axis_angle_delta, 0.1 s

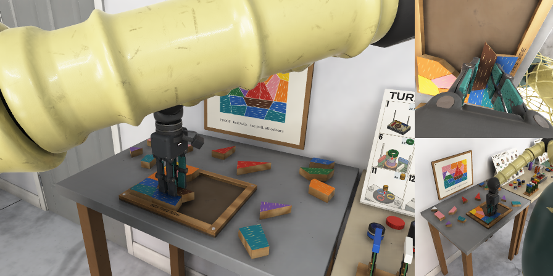R 559 -181 48, 1 0 -100, -100 5 -1, 29. Base. Camera 0 -597 455, 81 45 -38, 48 -87 -1

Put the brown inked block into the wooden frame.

position: 0.1 0.0 0.0; rotation: 0.05 0.02 1.00 0.5; gripper: 4.4
base: 0.0 0.0 0.0
